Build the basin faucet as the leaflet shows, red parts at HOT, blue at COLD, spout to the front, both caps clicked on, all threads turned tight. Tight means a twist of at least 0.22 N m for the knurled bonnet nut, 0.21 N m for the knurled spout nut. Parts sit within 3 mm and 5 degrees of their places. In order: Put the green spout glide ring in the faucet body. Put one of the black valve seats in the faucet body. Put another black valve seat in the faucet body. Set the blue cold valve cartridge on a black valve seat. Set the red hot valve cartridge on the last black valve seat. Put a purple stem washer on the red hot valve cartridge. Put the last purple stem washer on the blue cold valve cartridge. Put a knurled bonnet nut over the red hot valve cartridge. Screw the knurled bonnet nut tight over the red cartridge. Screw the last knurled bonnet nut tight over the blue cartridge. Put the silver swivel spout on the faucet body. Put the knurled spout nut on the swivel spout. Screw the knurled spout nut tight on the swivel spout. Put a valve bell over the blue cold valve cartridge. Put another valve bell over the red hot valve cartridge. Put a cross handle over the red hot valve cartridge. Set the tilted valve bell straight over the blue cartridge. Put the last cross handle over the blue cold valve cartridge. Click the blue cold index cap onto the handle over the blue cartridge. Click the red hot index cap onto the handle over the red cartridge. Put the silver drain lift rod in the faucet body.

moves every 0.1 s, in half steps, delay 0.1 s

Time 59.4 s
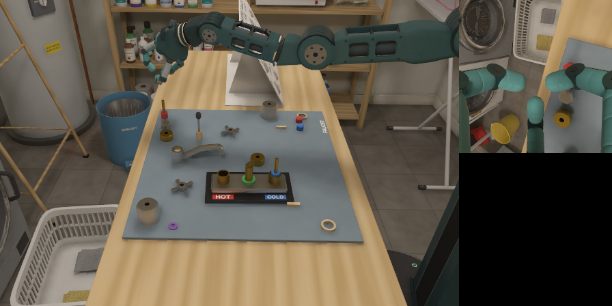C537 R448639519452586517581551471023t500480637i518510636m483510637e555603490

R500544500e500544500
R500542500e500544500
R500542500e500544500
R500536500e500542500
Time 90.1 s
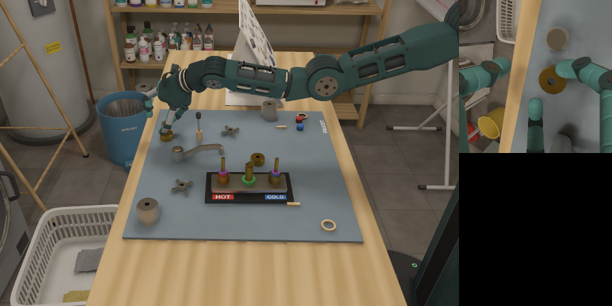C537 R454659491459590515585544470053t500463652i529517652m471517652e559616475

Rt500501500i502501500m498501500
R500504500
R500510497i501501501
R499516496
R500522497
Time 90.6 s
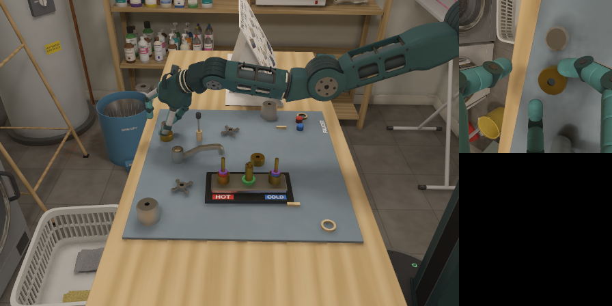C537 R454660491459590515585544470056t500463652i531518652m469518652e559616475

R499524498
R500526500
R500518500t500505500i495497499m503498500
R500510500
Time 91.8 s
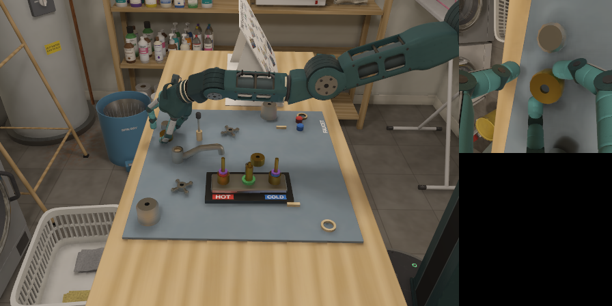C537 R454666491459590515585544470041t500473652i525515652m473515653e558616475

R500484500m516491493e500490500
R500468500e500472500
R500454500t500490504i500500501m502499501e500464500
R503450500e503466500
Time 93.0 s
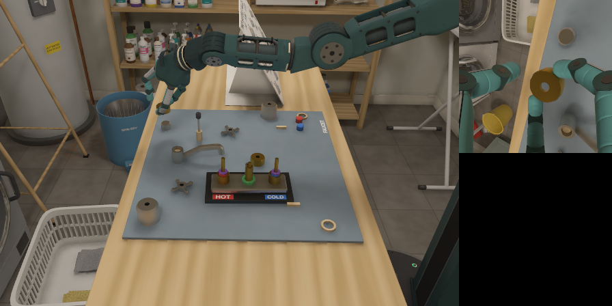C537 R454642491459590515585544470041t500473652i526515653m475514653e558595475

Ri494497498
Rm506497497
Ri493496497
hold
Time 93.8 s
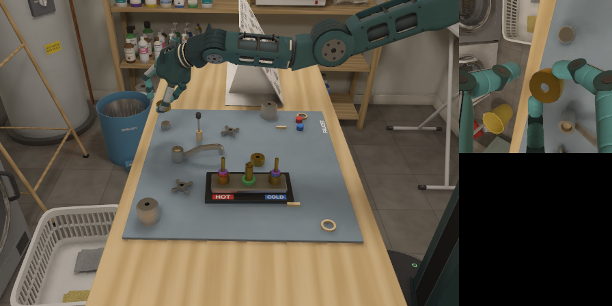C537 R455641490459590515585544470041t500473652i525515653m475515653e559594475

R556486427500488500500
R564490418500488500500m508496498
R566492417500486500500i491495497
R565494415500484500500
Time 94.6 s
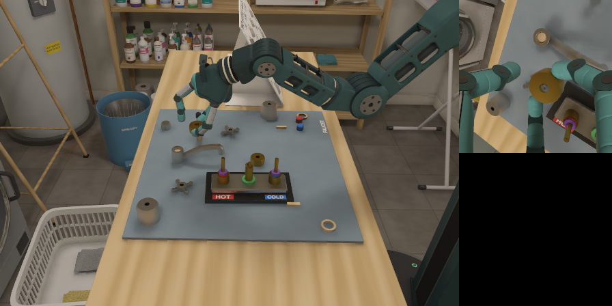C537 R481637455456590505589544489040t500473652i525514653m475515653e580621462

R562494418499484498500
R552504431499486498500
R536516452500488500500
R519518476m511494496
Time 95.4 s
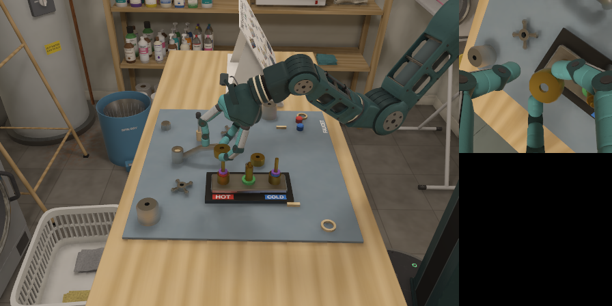C537 R495639436456590499590544500040t500473652i525514653m475515653e591628456

R501500502501500502500m512493495
R504510502504500505500i488493495
R506522501505500509500
R504526502504500507500m512493495
R501524502
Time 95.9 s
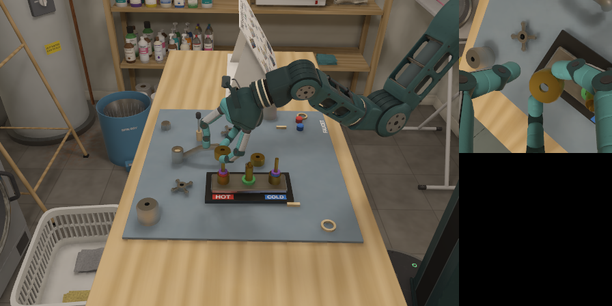C537 R496642436453588501588547501040t500473652i525514653m475514653e593630456

R500522500m513493495
R500522500
R500524500i487493495
R500526500
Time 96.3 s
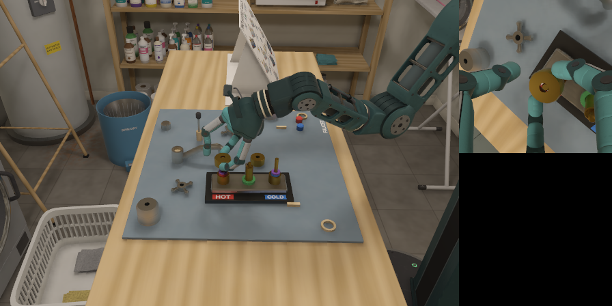C537 R496647436452588502588548502040t500473652i525514653m475514653e596631457

R501528502
R501526502t500496500i490494495m510494495
R500516500t500492500i494497495m506497495
R500508500t500493500i495497495m505497495
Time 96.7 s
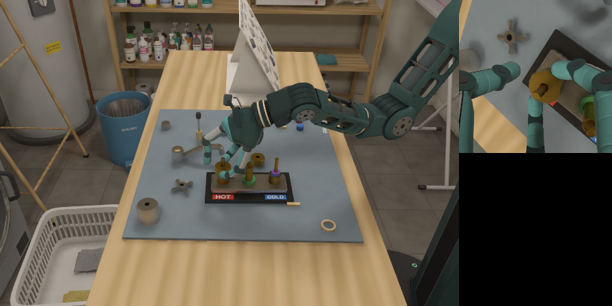C537 R496653436452588502588548502040t500472652i525514653m475514653e598632458

Ri496498496m504498496
Ri497498497m503498498
Ri498499499m502499499
Rm502499500
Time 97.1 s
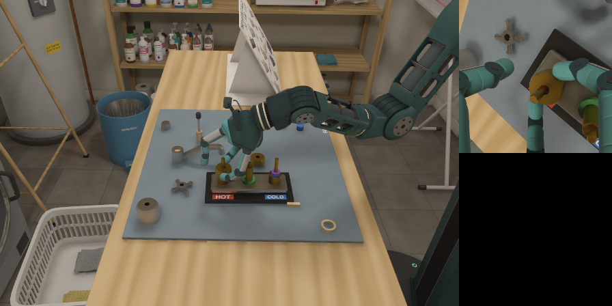C537 R496654436452588502588548502046t500465652i526515650m475515650e598632458

Ri499499500m501500500
Ri499500501m500500501
Ri500500501m500500501
R500480500i501500501m499500501
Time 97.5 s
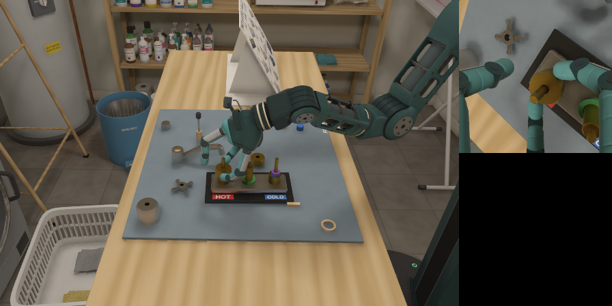C537 R496654436452588502588548502047t500465652i526515650m474515651e598632458

R500456500i501501501m499500501
R500458500500502487500i503502501
R498474501500502474500t500501500i501500501
R497488500497502466500m501500500
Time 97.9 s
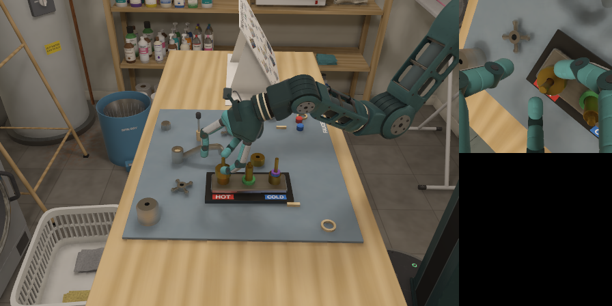C537 R496647436455589502589545501049t500465652i528516652m472516652e594630457

R499492498498502463500t500505499i494497499m506497499
R500492500498502460500t500503500i498499500m501499500
R503496500498502460500t500503499i496498499m504498499
R502502499499500462500t500500501i502501501m498501501
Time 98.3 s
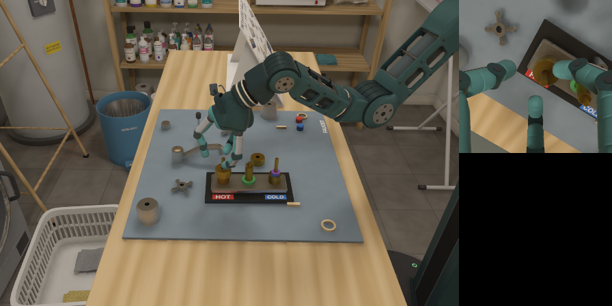C537 R497646436485599501599515499043t500469652i525515652m475514652e578617454

R502508499499502462500t500500501
R497508500498502463500i502501501
R497510500498502463500
R498518501498502473500
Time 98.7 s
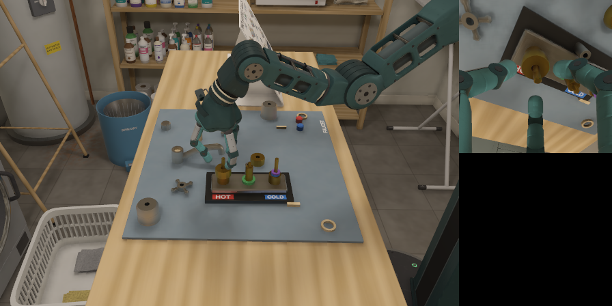C537 R497647436510599500599490498045t500469653i527515653m474515653e570607453

R501532502498502486500
R501528502
R500512500
hold
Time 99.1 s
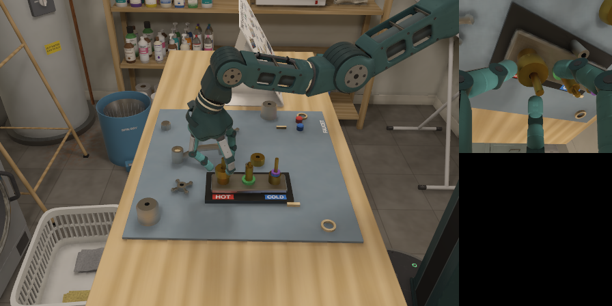C537 R498652436524597499597476497045t500469653i527515653m473515653e564599453

hold
R500502500502498499500t500502500i498499500m502499500
R500506500t500506500i495497500m505497500
R500514500
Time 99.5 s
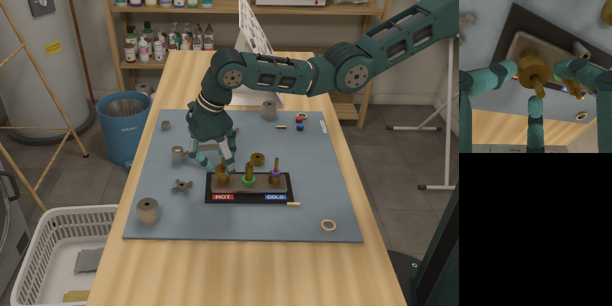C537 R498653436524597499597476498045t500469653i527515653m474515653e564599453

R500520500t500506500i495497500m505497500
Rt500503498i496498498m504498498
R502506499t500507496i490494495m509495495
Rt500511495i484491492m515492493
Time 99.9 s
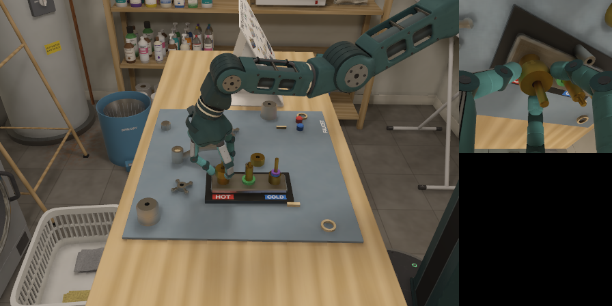C537 R498655436524597500597476498036t500474653i523513653m478513653e564598453

R500502500500506500500i486492493m513493494
R501502502500538500500t500511496i484491493m514492494
R503502503500574500500t500512495i484491492m515492493
R503502503500590500500
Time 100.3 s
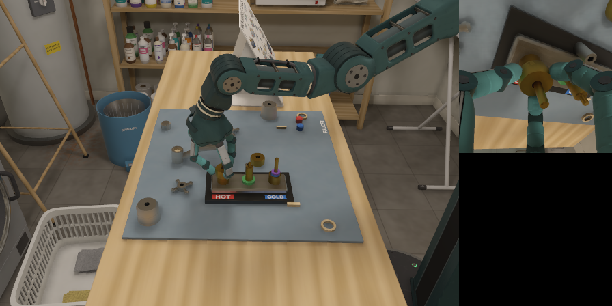C537 R498656436524597497596476486034t500475652i522513652m479512652e564599453

R503502503500592500500t500512496
R504502502500592500500i484491493
R504502502502594499500
R503502500502594499500
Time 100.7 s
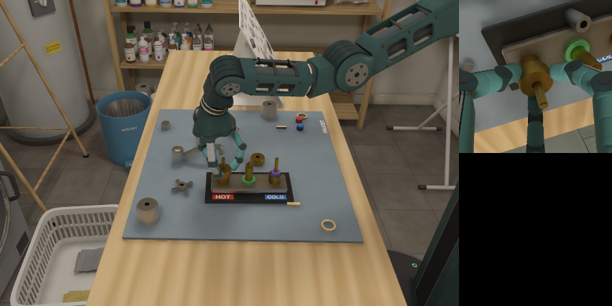C537 R498656436516597482565476428033t500475652i522513652m479512652e564597452

R504502499500592500500
R504502499500592500500
R504502499499592498500
R503502497499592498500
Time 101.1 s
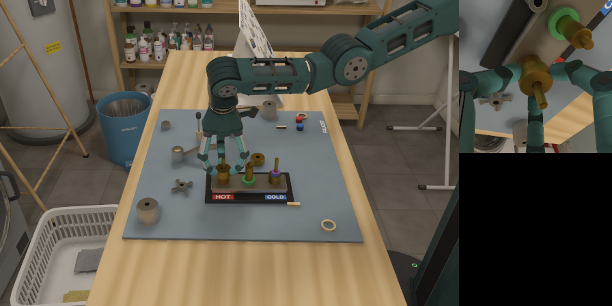C537 R498656437500597476503476403033t500475652i522513652m479512652e562593451

R503502497499586498500t500509497i488493495m511494495
R503502497500554500500t500503499i496497499m504498499
R500502497500512500500t500499500i501500500m499500500
R499502498499458498500t500499500
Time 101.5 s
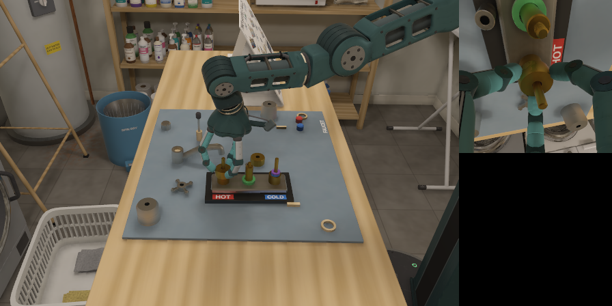C537 R498656437487597480449476417034t500475652i522513652m478512652e560588451

R496502498499412498500t500498500i502501500m499501500
R496502498499392498500
R496500498500390500500
R496500498500392500500
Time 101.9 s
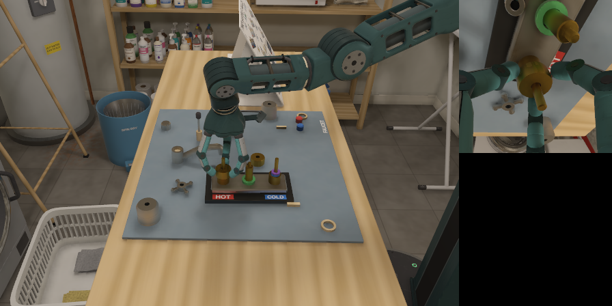C537 R498656436500597476498476403039t500472652i524514652m477514652e561591451

R497500497500392500500
R497500497498392501500t500501499
R497500497498390501500t500502499
R499500498500390500500
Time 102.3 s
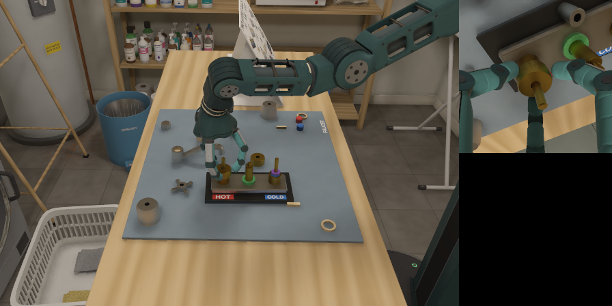C537 R498656436518597483570476433040t500471652i525514652m477514652e563596452

R499500498500400500500t500499500i498499500m502499500
R498500501500438500500i496498500m503498500
R500500503500486500500t500502500i496498499m503498499
R500500503500544500500t500508498i490494496m509495496
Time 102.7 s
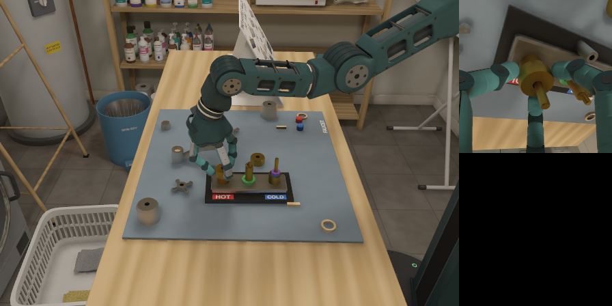C537 R498656436524597499597476492039t500471652i524514652m478513652e564599453

R501500504500588500500t500512496i485491493m515491493
R503500503500606500500t500511496i485491493m515491493
R503500503501608502500i486492493
R503500503501608502500
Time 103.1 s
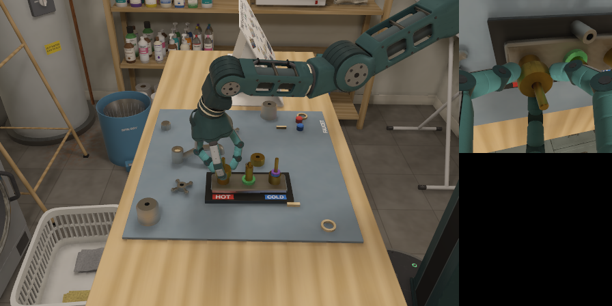C537 R498656436520597486579475444034t500474651i522513652m479512652e564597452

R504500502500610500500
R504500502500610500500
R503500500500608500500
R504500499500608500500
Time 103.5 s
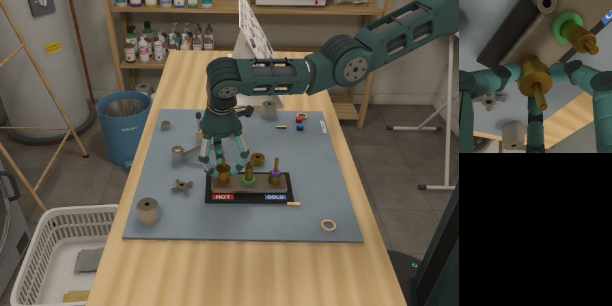C537 R498656436503597476512476404034t500474651i522513651m479512652e562594451

R504500499500602500500
R503500500500562497500
R503500500499520498500
R503500500500504500500
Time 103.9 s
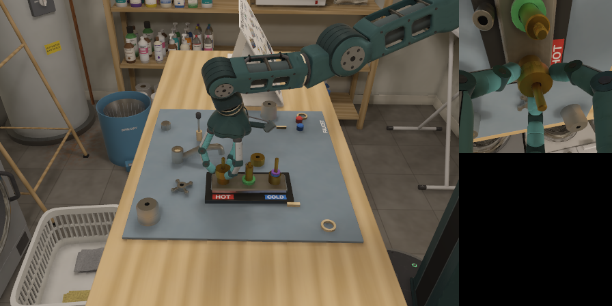C537 R498656436487597480449476417034t500474651i522512651m479512652e559587451

hold
hold
R500500500t500508497i490494496m511494495
R500500500500492500500t500503499i497498499m504498499
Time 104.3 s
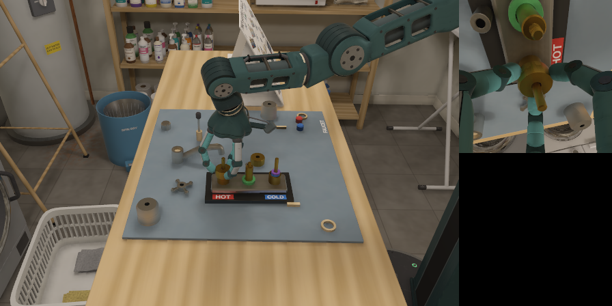C537 R498656436487597481447477418034t500474651i522512651m479512652e560588451

R500500500498452501500t500499500i501500500m499500500
R497500500497412500500m499501500
R496500498500394500500t500499500
R496500498501390502500
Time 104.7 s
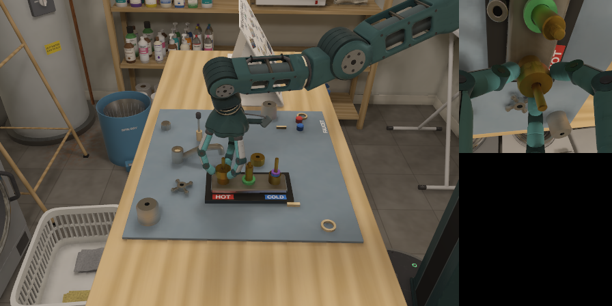C537 R498656436495597476478476406037t500472652i523513652m477513652e561590451

R496500498500390500500
R496500498500390500500
R496500498500392500500t500502500
R499500498500392500500t500502499
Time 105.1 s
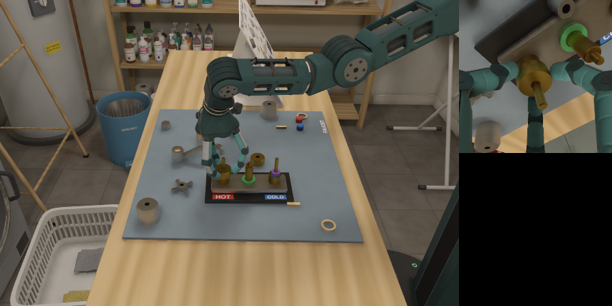C537 R498656436514597480555475420038t500471652i523513652m477513652e563595452

R499500498500392500500
R499500498498400501500t500499501i501501501m501499501
R499500498498438501500t500501500i498499499m502499499
R498500501501486502500t500506499i491495497m509495497
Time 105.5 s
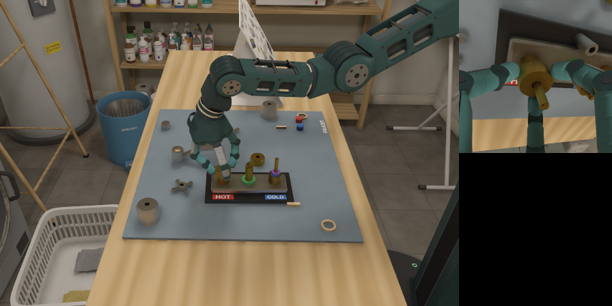C537 R498656436524597496596475484038t500472652i524514652m477513652e564599453

R500500503500542500500t500511496i485491493m514492493
R501500504500586500500t500511496i484491493m515491493
R501500504500606500500
R503500503500610500500
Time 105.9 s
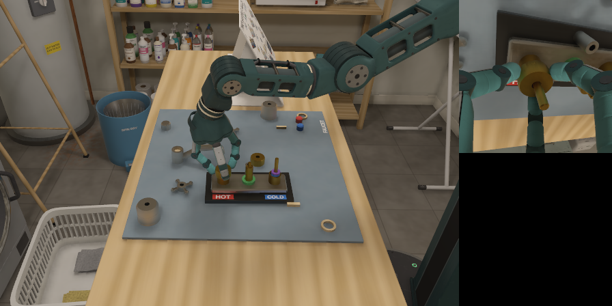C537 R498656436522597491589476462034t500473652i522513651m479512652e564598453

R503500503500610500500
R504500502502608499500
R504500502502608499500
R506500501500610500500
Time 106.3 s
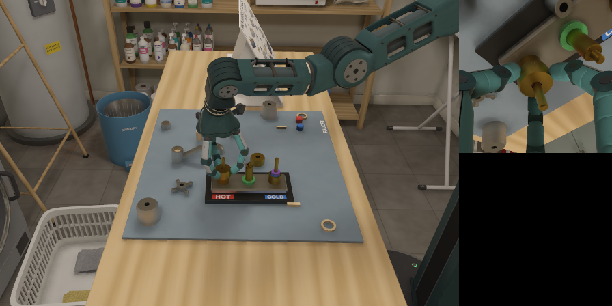C537 R498656436508597477532476409034t500473651i522513651m479512652e562594451

R504500499500610500500
R504500499500600500500t500508497i490494496m511494495
R504500499500562500500t500503499i496498499m504498499
R502500499500514500500t500499500i501500500m499500500
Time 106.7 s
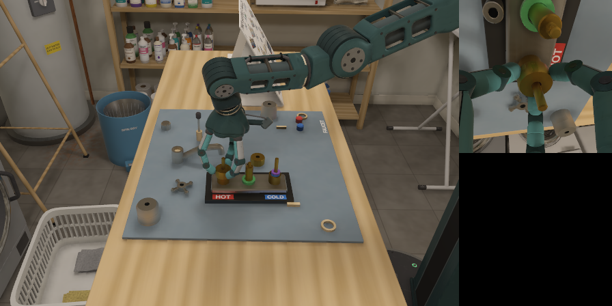C537 R498656436489597479456476413034t500473652i522513651m479512652e560589451

R500500500499458498500
R497500500499412498500t500499500
R497500500500394500500
R496500498501390502500
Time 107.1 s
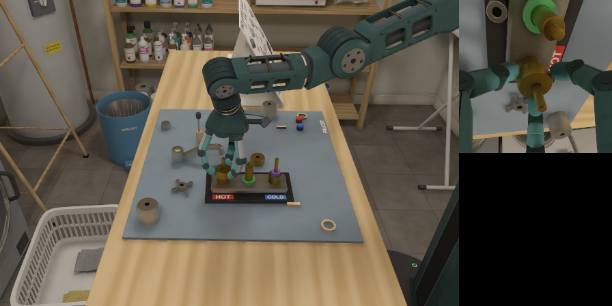C537 R498656436497597476488476404038t500471652i523513652m477513652e561592451

R496500498500390500500
R496498498500392500500t500501500
R496500498500392500500
R499500498500392500500t500502499
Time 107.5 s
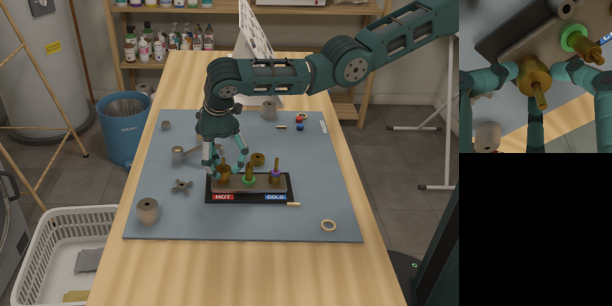C537 R498656436514597480555475420038t500471652i523513652m478513652e563595452

R499500498500392500500
R499500498498398501500t500499501i501501501m501499501
R497500500498438501500t500501500i497498499m502499499
R498500501501486502500t500506498i491495496m509495496
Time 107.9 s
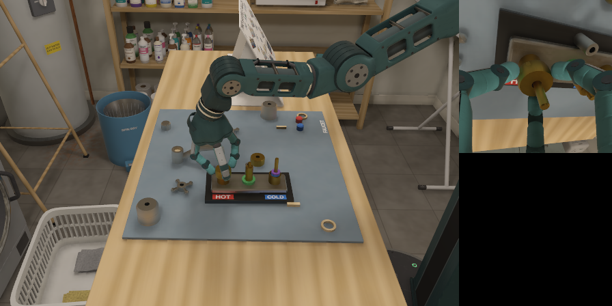C537 R498656436524597496596475484038t500472652i524514652m478513652e564598453

R501500504500542500500t500512496i484491493m515492493
R501502504500588500500t500511496i484491493m515491493
R501500504500606500500
R504500505500608500500
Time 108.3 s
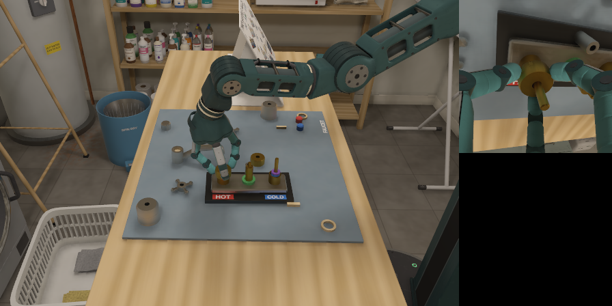C537 R498656436522597491589476462034t500474651i522513651m479512651e564598453

R504500502500610500500
R504500502502610499500
R506500501502608499500i486492494
R506500501500608500500
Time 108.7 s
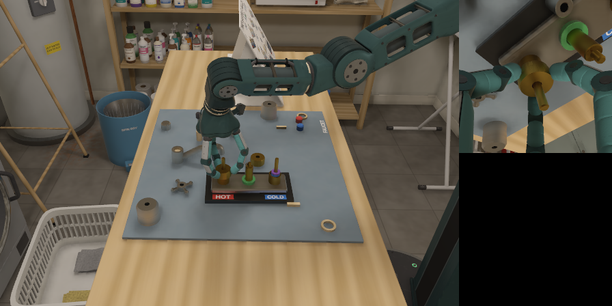C537 R498656436508597477532476408034t500474651i522513651m479512651e562594452

R504500499500608500500
R506500498500602500500
R504500499502562499500
R502500499502522499500
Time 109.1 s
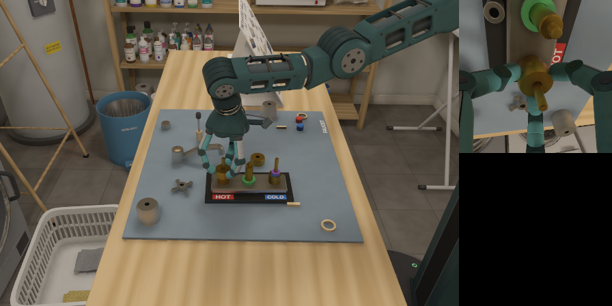C537 R498656436488597479456476414034t500474651i522513651m479512651e560589451

hold
hold
Rt500507498i489494496m511494495
R502500499497492500500t500502499i496498499m504498499
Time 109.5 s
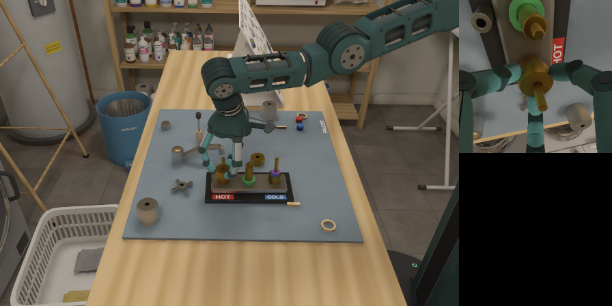C537 R498656436487597481447477418034t500474651i522513651m479512651e559587451

R499500498497452500500t500499500i501500500m499500500
R499500498500412500500
R497502497500392500500
R496502498500388500500
